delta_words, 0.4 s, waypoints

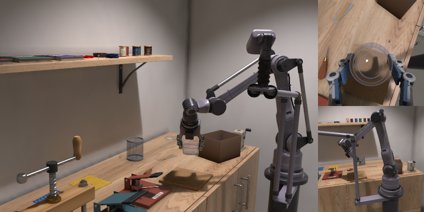R 140 430 1388, 9 81 58, 99 0 -16, 69. Camera 566, 0 19 98, 100 -2 0

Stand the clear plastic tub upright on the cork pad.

R left 14 down 64 near 25 tipaway 4 ccw 3 tipright 1 close 12
